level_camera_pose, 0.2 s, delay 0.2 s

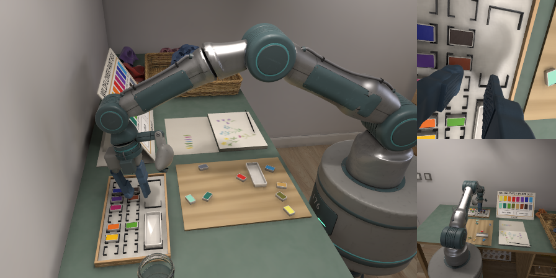R -156 614 660, 21 98 -1, 98 -21 0, 30. Base. Camera 671, 2 55 84, 100 -4 0
R461653415521598499598479500030 B500500500

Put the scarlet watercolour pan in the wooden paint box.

R486653425522597494594477476030
